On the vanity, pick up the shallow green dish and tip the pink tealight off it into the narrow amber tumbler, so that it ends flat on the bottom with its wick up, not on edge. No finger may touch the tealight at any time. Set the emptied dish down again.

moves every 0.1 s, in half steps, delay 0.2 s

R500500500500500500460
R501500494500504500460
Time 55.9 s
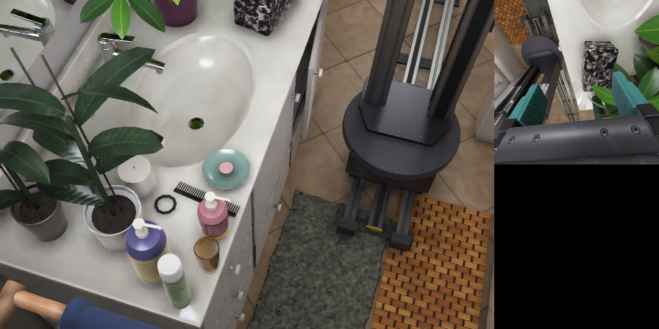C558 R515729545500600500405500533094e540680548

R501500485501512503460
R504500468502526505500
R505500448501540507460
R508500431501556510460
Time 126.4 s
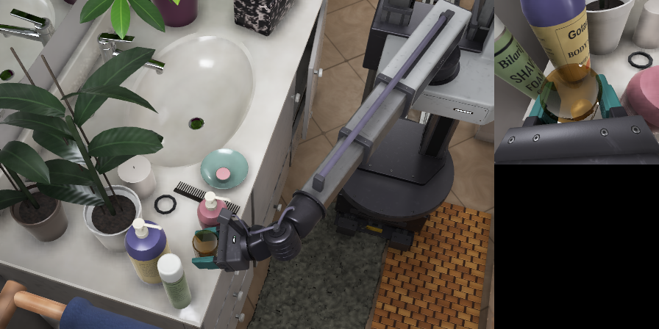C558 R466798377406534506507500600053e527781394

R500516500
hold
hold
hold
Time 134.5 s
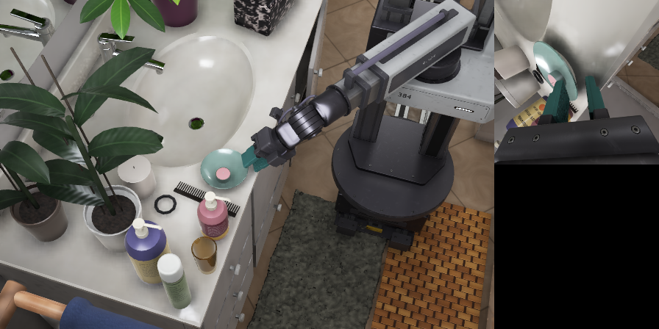C558 R492811442431571489571570511027e546776463

hold
hold
hold
R500500500500500500473
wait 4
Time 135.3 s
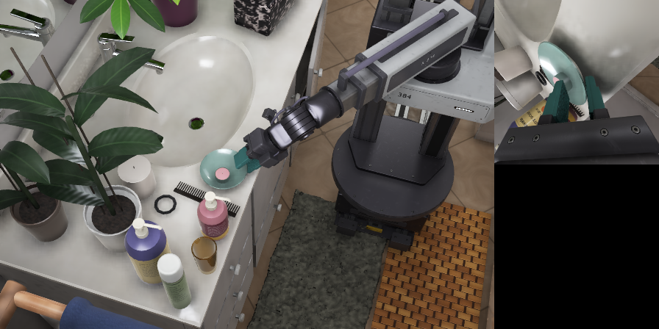C558 R490810442431571489570570511026e544776462

hold
hold
hold
hold
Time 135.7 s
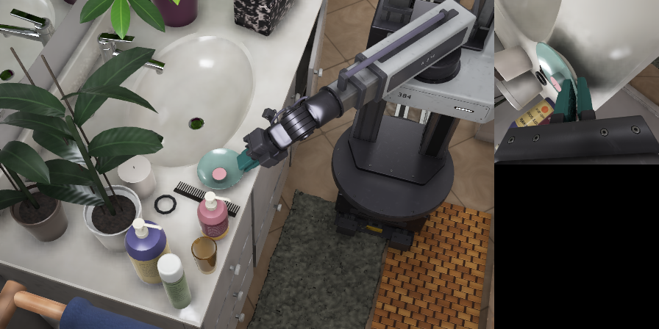C558 R490810442431571489570570511006e544776462

hold
R502498501
R502490501e502490501
R500478500e501480498
R500466500e501466498
R500454500e503458499
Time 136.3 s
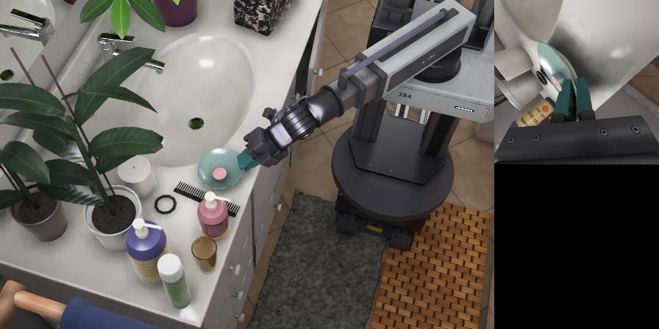C558 R490809442431571489570570511006e544774462

R500444500e504452500
R500434500e506450501
R500436500e506450501
R500436500e506450501
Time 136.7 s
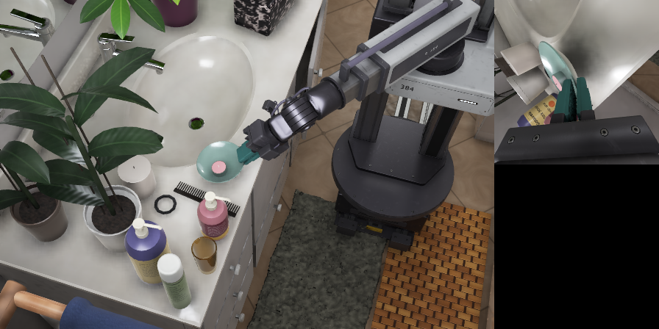C558 R490798442430570489569571511006e544765462

R500440500501500498500e503450499
R500442500e503450499
R500440500e502450501
R500440500e502450501
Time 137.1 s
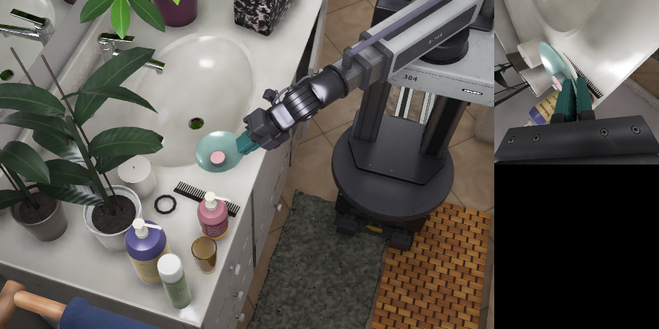C558 R490789442429570489569572511006e545755462

R500442500e502450501
R500440500e502450501
R500442500e500450500
R500442500e502450501
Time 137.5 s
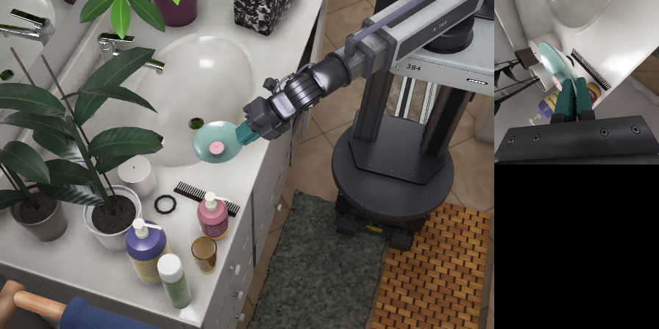C558 R490778442429569489569572511006e545745462

R500442500e500450500
R500442500e502450501
R500442500e502450501
R500442500e502450501
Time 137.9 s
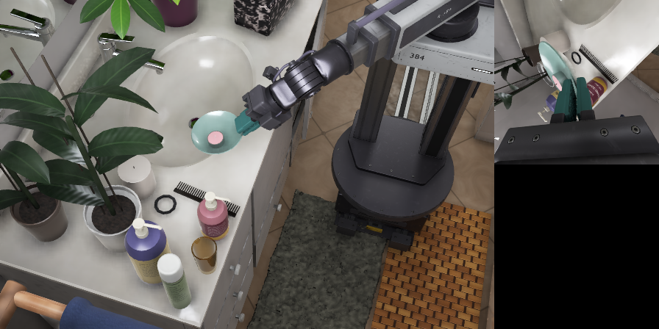C558 R490769442429570489569572511006e545735462

R500446500e500450500
R500456500e496452500
R500470500e496466500
R500486500e498484499
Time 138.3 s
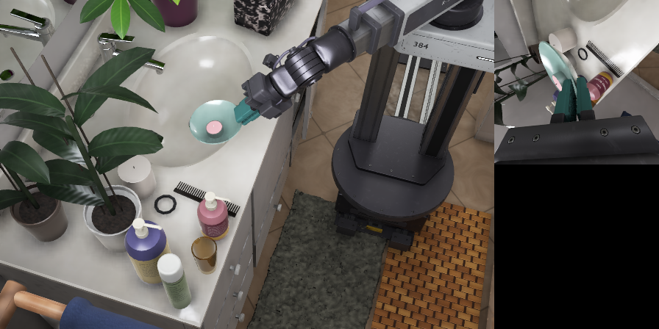C558 R490759442430570489569571511006e544725462

Re500496500
hold
hold
R517498498496500500500
R536498497494500499500
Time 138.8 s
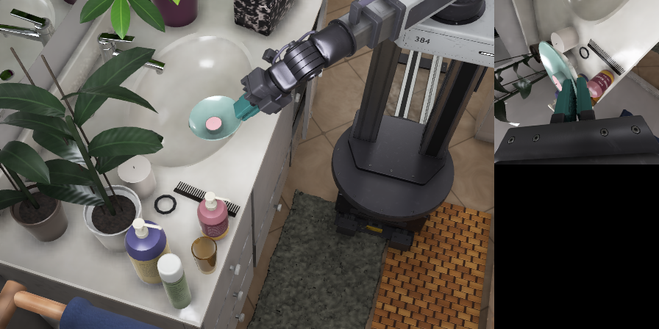C558 R490758442430571489570571511006e544723462

R568498487
R590498476
R605500457
R604500443
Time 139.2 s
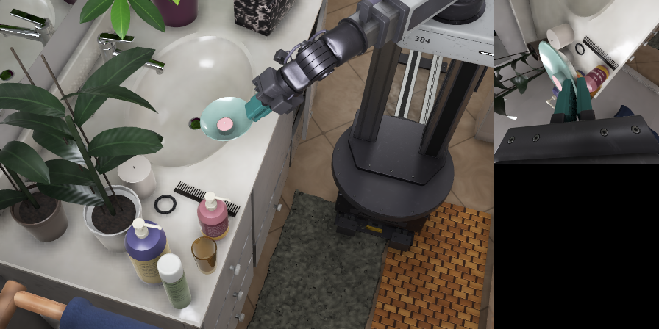C558 R501757439431571487570570509006e554723462

R592500423
R578500408
R558500393
R540502385
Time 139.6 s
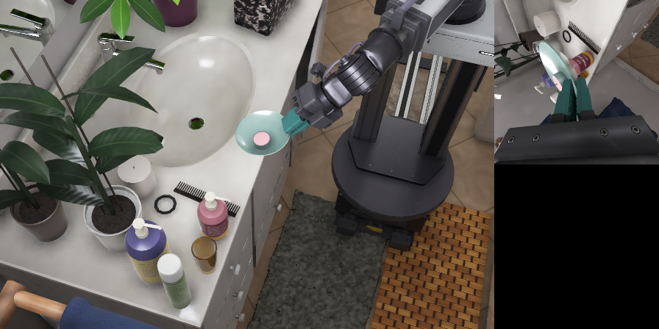C558 R519757426430571488570571509006e569723452

R518514380500500488500
R498526383499500477500
R480536398499498465500
R469538415499498461500
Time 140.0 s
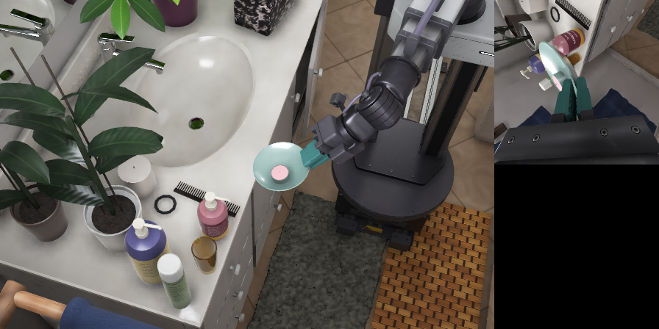C558 R524760402438577488577563509006e568723432

R464538432500500459500
R458534443501500457500
R455530453501500457500
R453522461501500457500
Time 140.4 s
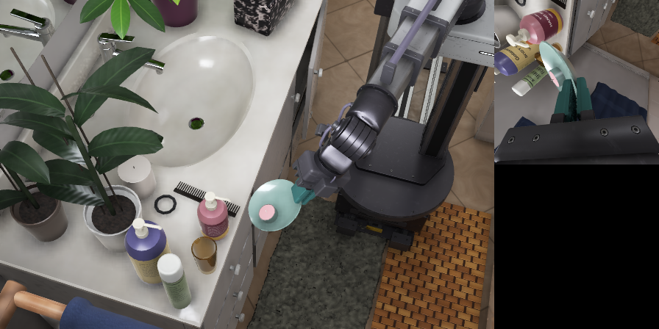C558 R518767390458590488590543509006e552723417

R452516467500500459500
R453512470500500459500
R452508476501500457500
R451504480501500457500
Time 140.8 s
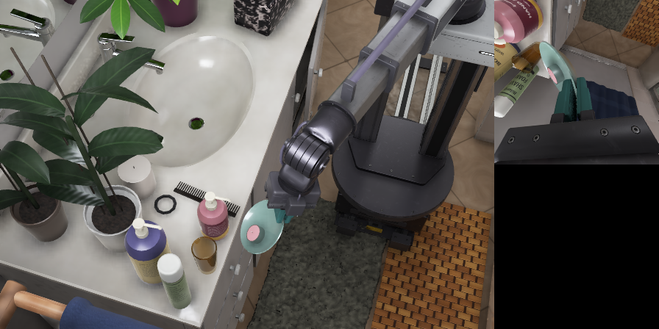C558 R508771382489599488599512509006e532723409

R455498487500500459500
R462494491500500463500
R471494495500500470500
R480494498502500480500
